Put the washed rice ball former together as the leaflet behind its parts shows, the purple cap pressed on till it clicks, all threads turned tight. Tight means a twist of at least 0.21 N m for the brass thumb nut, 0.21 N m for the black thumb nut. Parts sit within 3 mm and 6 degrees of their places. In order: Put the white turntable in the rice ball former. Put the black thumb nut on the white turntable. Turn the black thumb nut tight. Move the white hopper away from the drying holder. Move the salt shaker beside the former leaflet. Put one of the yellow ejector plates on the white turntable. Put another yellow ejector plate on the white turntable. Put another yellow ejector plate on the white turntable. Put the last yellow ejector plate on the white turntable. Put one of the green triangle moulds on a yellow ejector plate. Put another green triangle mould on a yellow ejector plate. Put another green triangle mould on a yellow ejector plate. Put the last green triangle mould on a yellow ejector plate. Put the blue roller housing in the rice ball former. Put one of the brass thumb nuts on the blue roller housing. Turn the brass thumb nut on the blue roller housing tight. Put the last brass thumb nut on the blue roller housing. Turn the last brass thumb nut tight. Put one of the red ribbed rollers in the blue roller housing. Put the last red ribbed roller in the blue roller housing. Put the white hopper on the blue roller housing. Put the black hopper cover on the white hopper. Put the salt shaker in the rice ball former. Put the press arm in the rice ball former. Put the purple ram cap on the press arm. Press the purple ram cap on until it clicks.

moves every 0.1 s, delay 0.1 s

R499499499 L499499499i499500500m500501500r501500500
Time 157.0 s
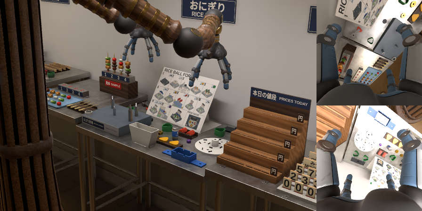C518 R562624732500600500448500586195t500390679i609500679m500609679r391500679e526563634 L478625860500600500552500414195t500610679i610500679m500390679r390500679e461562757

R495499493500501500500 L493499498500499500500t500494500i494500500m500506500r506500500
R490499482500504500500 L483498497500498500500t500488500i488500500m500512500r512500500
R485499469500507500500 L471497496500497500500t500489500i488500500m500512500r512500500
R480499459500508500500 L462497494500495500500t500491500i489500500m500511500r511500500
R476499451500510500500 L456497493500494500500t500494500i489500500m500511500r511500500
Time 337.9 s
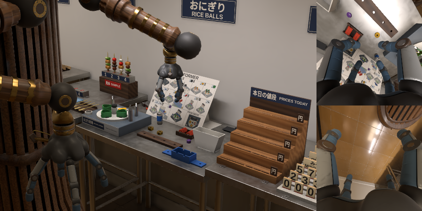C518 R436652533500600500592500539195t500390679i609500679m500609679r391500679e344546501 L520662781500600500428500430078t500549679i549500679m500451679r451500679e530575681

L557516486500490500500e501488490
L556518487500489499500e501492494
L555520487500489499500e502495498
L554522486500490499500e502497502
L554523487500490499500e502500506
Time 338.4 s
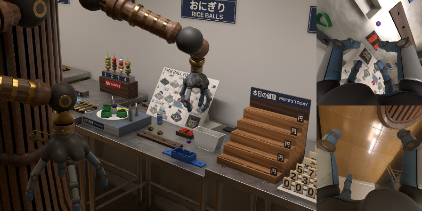C518 R436652533500600500592500539195t500390679i609500679m500609679r391500679e343546501 L552672773499600500444499417078t500549679i549500679m500451679r451500679e532568677

L554524487500490499500e502503510
L553525488500490499500e502506514
L553526488500489498500e502508518
L550525488500490498500e502510522
L545524489500491499500e501511524
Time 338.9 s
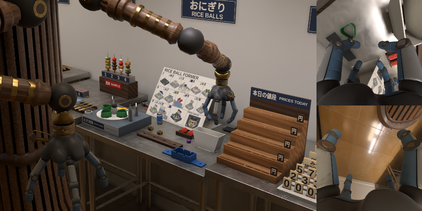C518 R436652533500600500592500539195t500390679i609500679m500609679r391500679e343546501 L582686765499600499462499407078t500549679i549500679m500451679r451500679e533570684

L539521491500492499500e500511525
L532518493500494498500e500511525
L524515495500495498500e499509522
L516512497
L508509499500498499500
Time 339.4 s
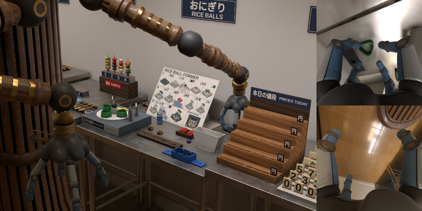C518 R436652533500600500592500539195t500390679i609500679m500609679r391500679e343546501 L602696759499600500474500403078t500549679i549500679m500451679r451500679e534576698

L502506501500499499500
hold
hold
L499500501
hold
hold
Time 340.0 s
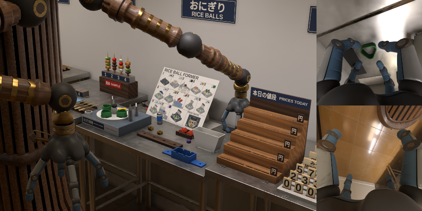C518 R436652533500600500592500539195t500390679i609500679m500609679r391500679e343546501 L603699759500600500475500403078t500549679i549500679m500451679r451500679e533578701

hold
L498505500t500495500i495500500m500506499r506500499
L498511500
L498512500t500495500i495500500m500506500r506500500
L499509501t500495500i494500500m500505500r505500500
L500506500t500495500i495500500m500505500r505500500
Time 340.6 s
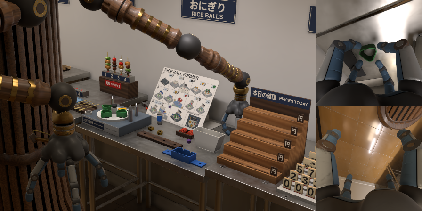C518 R436652533500600500592500539195t500390679i609500679m500609679r391500679e343546501 L603703759499600500475500403068t500544679i545500679m500456679r456500679e532580703

L499504501t500495500i495500500m500505500r505500500
Lt500495500i494500500m500505500r505500500
Lt500495500i495500500m500505500r505500500
Lt500495500i494500500m500505500r505500500
Lt500495500i494500500m500505500r505500500
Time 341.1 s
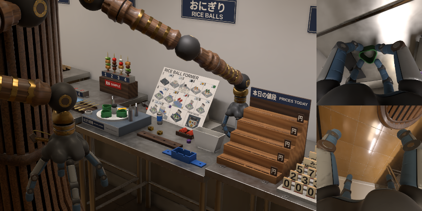C518 R436652533500600500592500539195t500390679i609500679m500609679r391500679e343546501 L603705759500600500475500403054t500537679i537500679m500463679r463500679e532581705

Lt500500501i494500500m500501500r505500500
Lt500499499i498500499m500502499r501500499
Lt500496498i494500497m500507497r506500497
Lt500492496i490500495m500512495r510500495
L499499501t500491496i487500494m500514494r512500495
L499494501t500492497m500513495
L497488500
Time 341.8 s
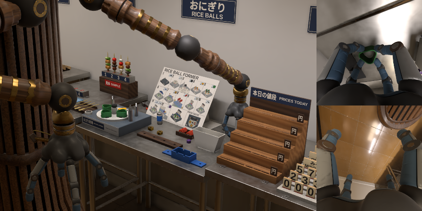C518 R436652533500600500592500539195t500390679i609500679m500609679r391500679e343546501 L603705759500600500475500403048t500534678i533500679m500466679r467500678e532581705

L487484501500499499500e505490481
L474483504500498499500e503487472
L461481505500496500500e500488467
L453479506500495501500e499488467
L446478507500495501500e498488469
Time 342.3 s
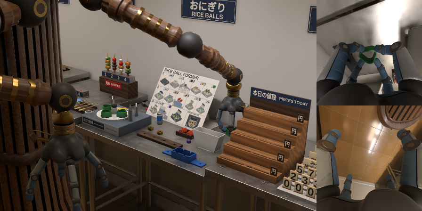C518 R436652533500600500592500539195t500390679i609500679m500609679r391500679e343546501 L593696760501600500478500402048t500534678i533500678m500466679r467500678e533575691

L443477507500494501500e497488471
L442478508500494501500e497489477
L442478508499494502500e498490482
L441479509499494502500e498492486
L441480511500494501500e499493490
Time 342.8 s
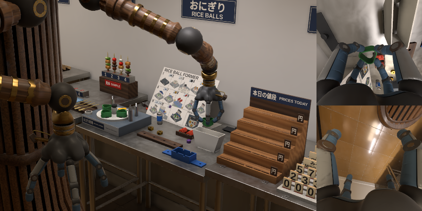C518 R436652533500600500592500539195t500390679i609500679m500609679r391500679e343546501 L562684764501600500489500401048t500534678i533500678m500466679r467500678e531568676

L441480514500494501500e500496497
L442482515499494502500e502498503
L443484518499494502500e504500510
L442485522499494501500e505504517
L442487525500494501500t500492497i489499496m501513495r511499496e505508522
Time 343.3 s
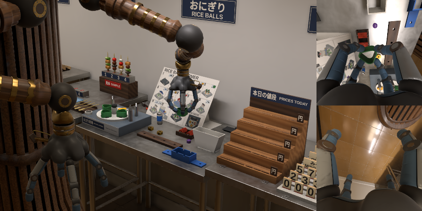C518 R436652533500600500592500539195t500390679i609500679m500609679r391500679e343546501 L530673771501600500500500400048t500534678i533500678m500466679r467500678e531566674

L444489526500494501500e505510527
L445491529499494501500e505513535
L446493531499494501500e503516541
L447495534500494500500e501518546
L448496536500494500500e499518551
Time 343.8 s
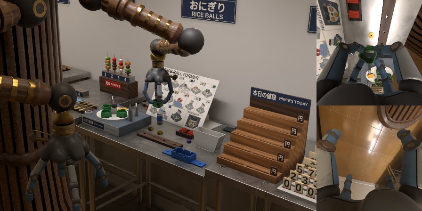C518 R436652533500600500592500539195t500390679i609500679m500609679r391500679e343546501 L499667786500600499511499401048t500533678i533500679m500466679r467500678e534573692

L449497538500494501500e496518554
L450499538500494501500e492518556
L451503538500494500500e488518557
L451507538501494500500e483518555
L455512535501495500500e481517548
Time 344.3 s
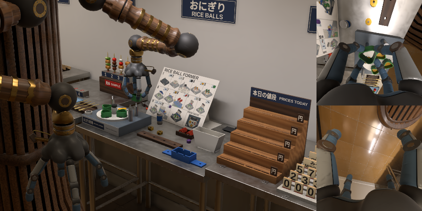C518 R436652533500600500592500539195t500390679i609500679m500609679r391500679e343546501 L471666806500600499523499403048t500533678i533500679m500466679r467500678e531583724

L462519529501496500500e480517540
L473525521501496500500
L484527512
L493524505
L498519502i488498495m500513495
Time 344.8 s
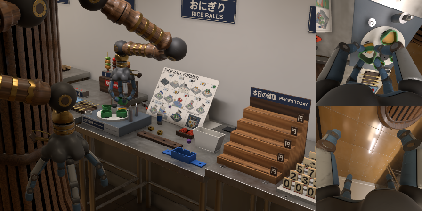C518 R436652533500600500592500539195t500390679i609500679m500609679r391500679e344546501 L452677820501600499530499405048t500533678i533500679m500466679r467500678e520592744

L500511500
L500505500
L499502500
hold
hold
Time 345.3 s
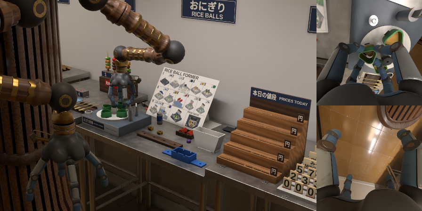C518 R436652533500600500592500539195t500390679i609500679m500609679r391500679e344546501 L452683820501600500530500405048t500533678i533500679m500466679r467500678e518595744

hold
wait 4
L500500499500499500500
L501502498500497501500
L501503498
L500504499500501501500
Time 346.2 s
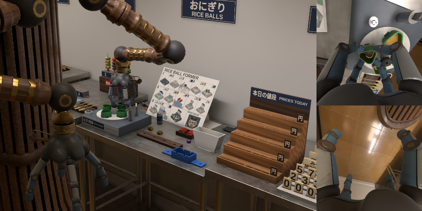C518 R436652533500600500592500539195t500390679i609500679m500609679r391500679e344546501 L452684820500600500533500405048t500533678i533500679m500466679r467500678e519594743

L499505500500502500500
L499505500
L499504500
L499503500
L499502500
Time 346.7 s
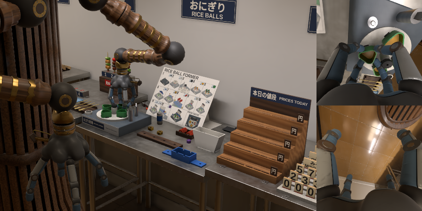C518 R436652533500600500592500539195t500390679i609500679m500609679r391500679e344546501 L452686819499600500531500405048t500533678i533500679m500465679r467499678e518596742

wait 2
Lt500494498i490499496m500511496r508500497
Lt500498499i496499499m500504499r503500499
Lt500501500i501500500m500499500r499500500
Lt500501500i501500500m500499500r499500500
Lt500502500i502500500m500499500r498500500
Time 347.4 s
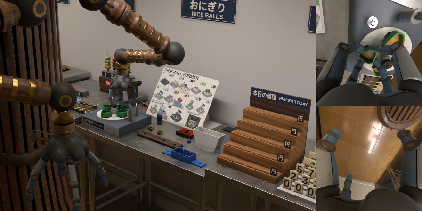C518 R436652533500600500592500539195t500390679i609500679m500609679r391500679e344546501 L452686819499600500531500405051t500534679i534500679m500463680r466499679e518596742

Lt500502500i502500500m500498500r498500500
Lt500503500i503500500m500497500r497500500
Lr497500500
Lm500499500
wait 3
L499494501t500504500i505500500m500497500r496501500e503495501
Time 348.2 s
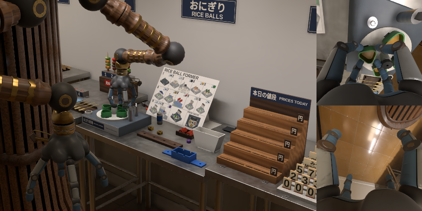C518 R436652533500600500592500539195t500390679i609500679m500609679r391500679e344546501 L452686819499600500531500405057t500538679i538500679m500461680r462499679e518596742

L500487500t500510500i511500499m500491499r490501500e505492502
L501477499t500515500i515500499m500486499r485501500e508490499
L502469495t500518500i518500500m500482500r481500500e510489495
L511464483500501500500t500518500i519500500m500481500r477501500e516484483
L520464470500502500500r485500500e522480467
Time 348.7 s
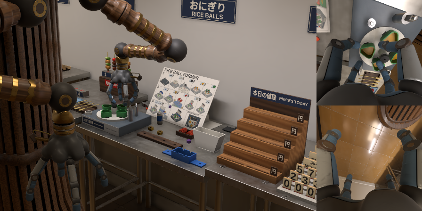C518 R436652533500600500592500539195t500390679i609500679m500609679r391500679e344546501 L453677818500600500531501405084t500553679i552500679m500448679r449500679e521591741

L529471459499503500500r493500500e523479453
L533481452499503500500r499500500e521479443
L535490449499503500500e517479436
L535495448499503500500e512477433
L535499448499503500500e507475432
